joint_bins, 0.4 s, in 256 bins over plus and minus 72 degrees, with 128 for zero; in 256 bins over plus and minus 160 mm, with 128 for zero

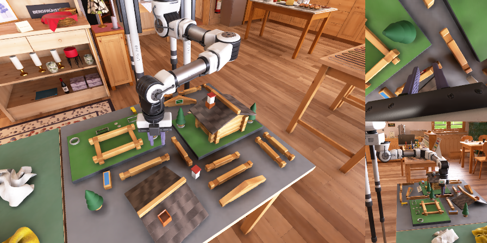R joints -27 88 95 99 92 85 124, 720 -201 876, 0 0 -100, 28 96 0, 30. Torso joints 664. Base. Camera 1160 -268 1372, -69 26 -67, 35 94 0

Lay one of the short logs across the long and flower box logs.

114 126 132 129 131 124 106 70 128 128 128 128
